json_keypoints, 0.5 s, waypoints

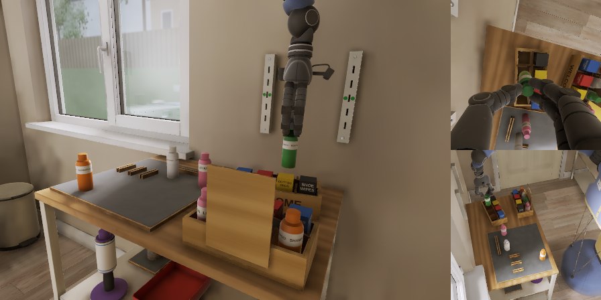R 838 -354 206, -7 -2 -100, -98 -19 7, 10, tips 0 -17 177, 15 14 178, -15 17 179. Base. Camera 178 -525 300, 85 48 -24, 50 -87 4
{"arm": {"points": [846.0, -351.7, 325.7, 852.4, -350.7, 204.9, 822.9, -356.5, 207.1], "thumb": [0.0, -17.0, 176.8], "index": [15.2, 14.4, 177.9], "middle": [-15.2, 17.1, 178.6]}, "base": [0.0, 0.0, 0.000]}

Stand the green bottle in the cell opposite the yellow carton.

{"arm": {"points": [846.8, -353.6, 263.5, 848.4, -352.4, 143.1, 828.8, -356.4, 144.4], "thumb": [0.0, -7.7, 173.4], "index": [15.2, 8.6, 176.0], "middle": [-15.2, 7.8, 175.3]}}
